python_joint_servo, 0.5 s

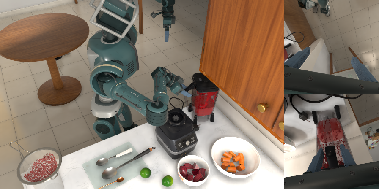R joints 95 44 -99 139 40 -78 88, 431 -94 197, 72 19 -67, -25 97 0, 44. L joints -9 121 35 125 128 -90 47, 310 279 325, 0 0 -100, 0 100 0, 110. Torso joints 489. Base. Camera 317 -1202 1165, -9 74 -67, 100 9 -3
right.servo_j([1.663, 0.770, -1.736, 2.424, 0.699, -1.364, 1.535])
right.gripper.move(0.044)
left.servo_j([-0.165, 2.115, 0.617, 2.176, 2.241, -1.572, 0.825])
left.gripper.move(0.110)
torso.move(0.489)
base.move(0.000, 0.000, 0.000)

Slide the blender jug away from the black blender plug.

right.servo_j([1.577, 0.738, -1.810, 2.342, 0.564, -1.303, 1.555])
right.gripper.move(0.041)
left.servo_j([-0.164, 2.115, 0.618, 2.175, 2.242, -1.573, 0.824])
